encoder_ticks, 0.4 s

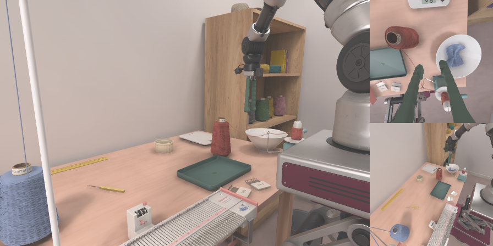R joints 31 36 -2 98 2 46 -37, 497 -283 213, 0 0 -100, 7 -100 0, 40. Torso joints 215. Camera -29 629 361, 70 -68 -21, -70 -71 -1
2395,2454,2029,3160,2068,2570,1626,40,215

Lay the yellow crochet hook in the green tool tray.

2279,2425,2038,3217,2057,2547,1715,40,215
